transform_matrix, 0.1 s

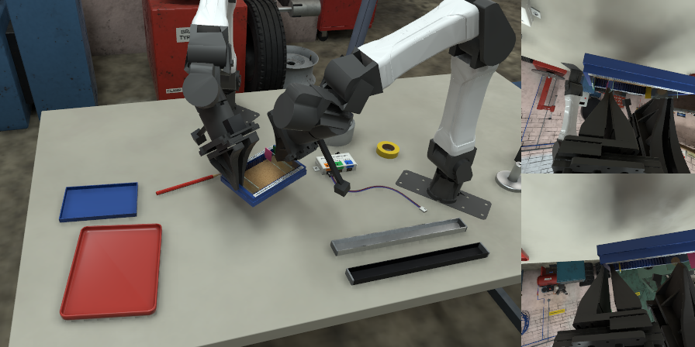R 395 -27 93, 17 67 -72, -97 26 1, 7. L 299 11 114, -22 -74 -63, 97 -25 -4, 0. Camera 960 353 664, -68 -39 -62, -54 84 5
right matrix: -0.193 -0.967 0.169 0.395 -0.698 0.256 0.668 -0.027 -0.689 0.011 -0.724 0.093; gripper: 0.007
left matrix: 0.123 0.968 -0.220 0.299 0.620 -0.248 -0.744 0.011 -0.775 -0.044 -0.631 0.114; gripper: 0.000

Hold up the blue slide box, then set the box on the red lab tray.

right matrix: -0.193 -0.966 0.170 0.395 -0.700 0.257 0.667 -0.027 -0.688 0.009 -0.726 0.093; gripper: 0.000
left matrix: 0.131 0.968 -0.213 0.299 0.645 -0.246 -0.724 0.009 -0.753 -0.042 -0.656 0.108
